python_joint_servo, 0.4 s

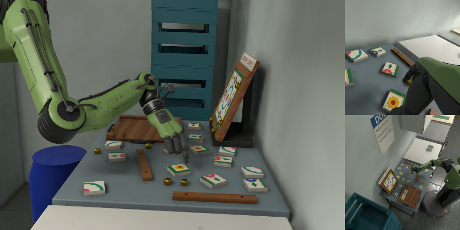R joints -6 41 115 -106 114, 388 -452 897, 27 -8 -96, -23 -97 2, 41, tips 15 8 124, 15 86 125, 7 43 74, -10 40 66. Torso joints 753. Base. Camera -236 -1161 1283, 62 74 -27, 77 -64 3
arm.servo_j([-0.112, 0.719, 2.011, -1.851, 1.994])
arm.gripper.move(0.041)
arm.move_thumb(0.015, 0.008, 0.124)
arm.move_index(0.015, 0.086, 0.125)
arm.move_middle(0.007, 0.043, 0.074)
arm.move_ring(-0.010, 0.040, 0.066)
torso.move(0.753)
base.move(0.000, 0.000, 0.000)

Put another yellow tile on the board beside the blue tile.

arm.servo_j([-0.103, 0.718, 2.004, -1.880, 1.993])
arm.move_index(0.015, 0.085, 0.125)
arm.move_middle(0.007, 0.044, 0.074)
